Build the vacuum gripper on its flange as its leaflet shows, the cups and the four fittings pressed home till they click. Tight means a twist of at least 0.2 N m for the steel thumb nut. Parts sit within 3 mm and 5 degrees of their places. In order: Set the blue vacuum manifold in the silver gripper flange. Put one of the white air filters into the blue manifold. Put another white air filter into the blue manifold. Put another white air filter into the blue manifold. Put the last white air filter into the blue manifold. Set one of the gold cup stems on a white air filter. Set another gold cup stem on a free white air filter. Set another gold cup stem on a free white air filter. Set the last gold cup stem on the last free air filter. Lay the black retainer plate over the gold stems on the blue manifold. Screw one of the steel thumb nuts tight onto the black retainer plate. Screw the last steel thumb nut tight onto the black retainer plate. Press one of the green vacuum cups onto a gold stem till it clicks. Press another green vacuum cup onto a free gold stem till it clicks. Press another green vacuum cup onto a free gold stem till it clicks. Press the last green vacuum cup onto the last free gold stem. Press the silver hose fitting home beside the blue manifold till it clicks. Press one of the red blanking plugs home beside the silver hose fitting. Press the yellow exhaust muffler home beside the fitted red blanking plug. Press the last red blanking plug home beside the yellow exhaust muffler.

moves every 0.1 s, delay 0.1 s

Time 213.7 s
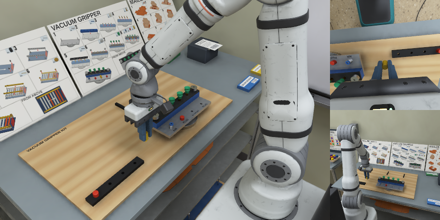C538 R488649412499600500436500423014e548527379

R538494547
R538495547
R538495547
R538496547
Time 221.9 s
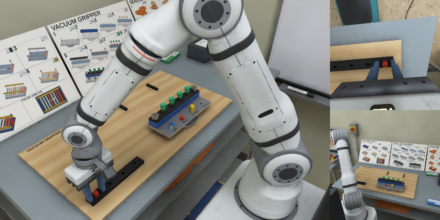C538 R454665371500600500436500423032e518538369

hold
hold
hold
hold
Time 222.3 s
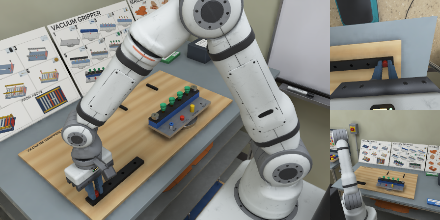C538 R454665371500600500436500423014e518538369

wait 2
R500491500
R502482502
R511475513
R522475527
R530481538
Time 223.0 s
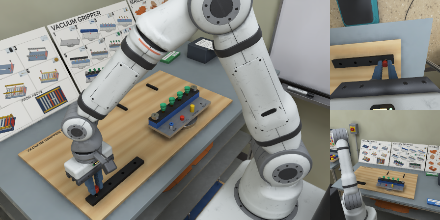C538 R455659372499600500436500423014e522536370

R534488542
R536493543
R536494544
R536494544
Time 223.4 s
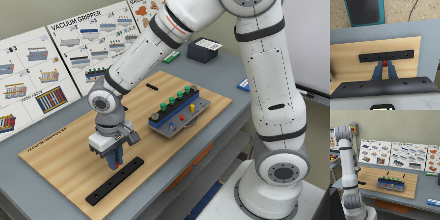C538 R468653388499600500436499423014e535531375

R536494544
R536494544
R536494544
R535494544
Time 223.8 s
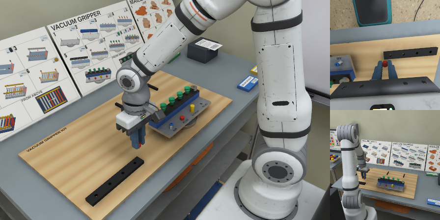C538 R483650406499600500436499423014e545528378

R535494544
R536494544
R536494544
R536494544
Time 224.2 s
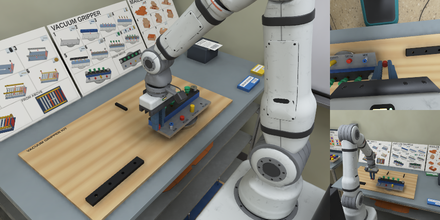C538 R497648423499600500436499423014e552527381

R535494545
R536494545
R536494545
R536496545
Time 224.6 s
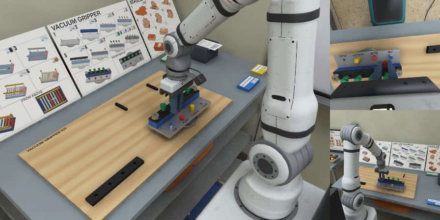C538 R511646441499600500436500423014e555527384

R535498545
R535504544
R534510543
R528520536
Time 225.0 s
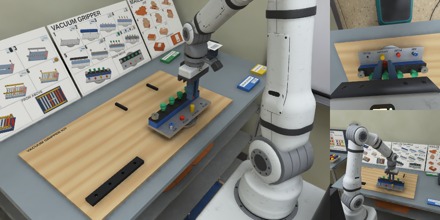C538 R526645458499600500436500423014e557528392

R521528527
R511527514
R504520506500500500500
R501510501
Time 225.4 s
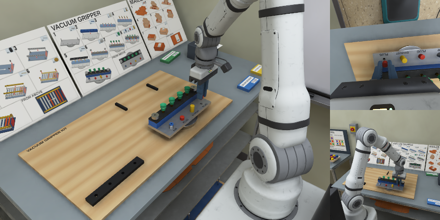C538 R535654469500600501436500423014e556532404

R500504500
hold
hold
hold
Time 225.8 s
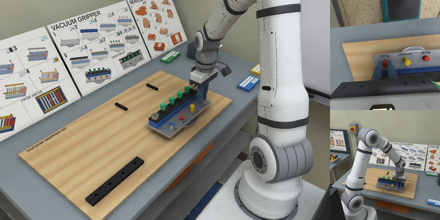C538 R535657470500600501436500423014e555533406

R500501500
R501503499
R501504499
R500505500
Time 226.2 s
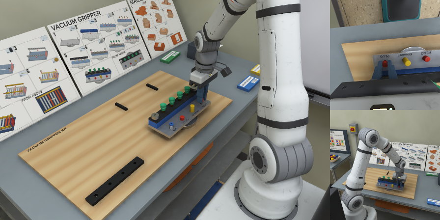C538 R535657469500600501436500423014e555533406

R500505500
R500505500
hold
hold
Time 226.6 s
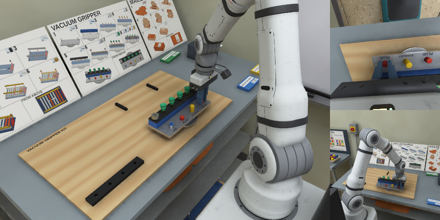C538 R535659469500600501436500423014e555534408

hold
R500502500
R500504500
R500505500
R500506500
R500504500
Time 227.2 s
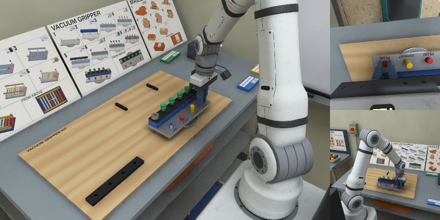C538 R535660469500600501436500423014e555534408

R500502500
R500499500
R500498500
R500497500
hold
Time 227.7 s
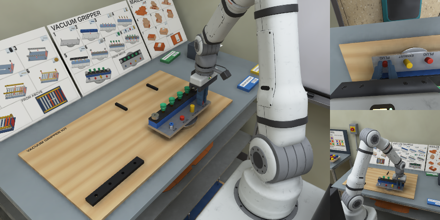C538 R535660469500600501436500423014e555534408

hold
R500497500500500500512
hold
hold
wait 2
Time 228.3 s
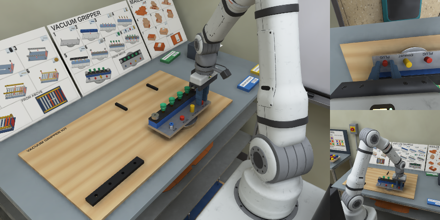C538 R535659469500600501436500423026e555534408

hold
R500493500
R500484500500500500534
R500471500
R500463500
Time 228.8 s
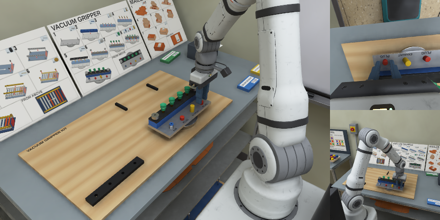C538 R535656470500600501436500423026e555533406

R500457500
R500456500
R500458500
R500463500
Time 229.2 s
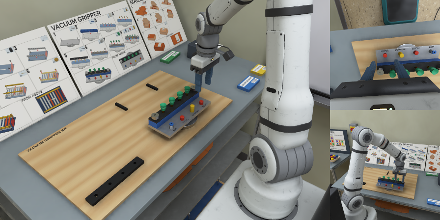C538 R535640469500600501436500423057e559529396

R500473500
R500483500
R500493500
hold
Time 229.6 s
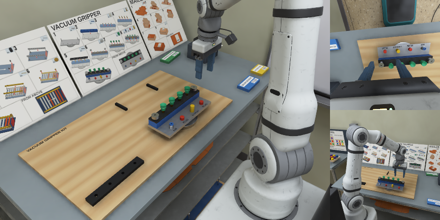C538 R535628469500600501436500423060e560528390

R500500500
hold
hold
hold
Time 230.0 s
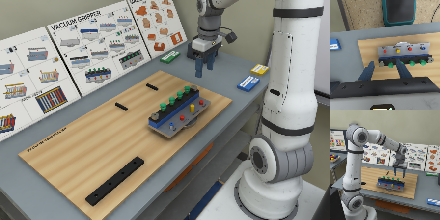C538 R535628469500600501436500423060e561528390

hold
hold
hold
hold
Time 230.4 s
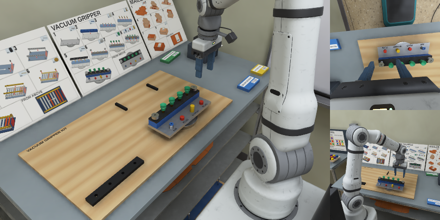C538 R535628469500600501436500423060e560528390

done
